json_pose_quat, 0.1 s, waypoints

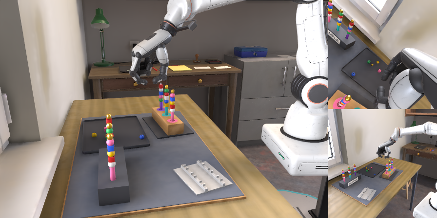R 654 13 180, -1 0 -100, 94 35 -1, 6, tips 25 47 155, 25 87 157, 9 61 104, -14 57 91, -31 56 81. Base. Camera 623 981 427, -2 -94 -33, -100 2 0
{"arm": {"position": [0.654, 0.013, 0.180], "rotation": [0.001, -0.568, -0.823, 0.004], "gripper": 0.006, "thumb": [0.025, 0.047, 0.155], "index": [0.025, 0.087, 0.157], "middle": [0.009, 0.061, 0.104], "ring": [-0.014, 0.057, 0.091], "little": [-0.031, 0.056, 0.081]}, "base": [0.000, 0.000, 0.000]}

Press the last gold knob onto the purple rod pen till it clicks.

{"arm": {"position": [0.712, 0.041, 0.136], "rotation": [-0.002, -0.563, -0.826, -0.001], "thumb": [0.024, 0.046, 0.155], "middle": [0.009, 0.061, 0.105], "ring": [-0.014, 0.057, 0.093], "little": [-0.030, 0.056, 0.083]}, "base": [-0.001, 0.000, 0.000]}
